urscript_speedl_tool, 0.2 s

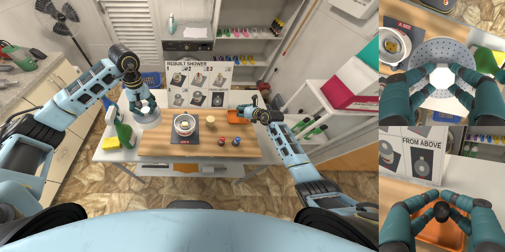R 304 576 506, -21 61 77, 97 0 26, 1, tips 19 -11 128, 19 6 125, -19 17 130, -19 -18 130. L -190 428 373, 0 100 0, -96 0 -30, 21, tips 19 19 130, 19 -19 130, -19 -17 130, -19 17 130. Base. Head 1 56. Camera 702, 0 83 56, 100 0 0

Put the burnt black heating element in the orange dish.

speedl(in_tool([-0.044, 0.002, 0.030, 0.00, 0.00, 0.00]), a=5) # right
rq_move(220) # right
set_thumb([0.000, 0.010, -0.005]) # right
set_index([0.000, -0.014, -0.006]) # right
set_middle([0.000, -0.012, -0.008]) # right
set_ring([0.000, 0.012, -0.009]) # right
speedl(in_tool([0.000, 0.000, 0.000, 0.00, 0.00, 0.00]), a=5) # left
rq_move(241) # left
set_thumb([0.000, 0.000, 0.000]) # left
set_index([0.000, 0.000, 0.000]) # left
set_middle([0.000, 0.000, 0.000]) # left
set_ring([0.000, 0.000, 0.000]) # left
set_base([0.000, 0.000, 0.00])
set_head([0.00, 0.00])
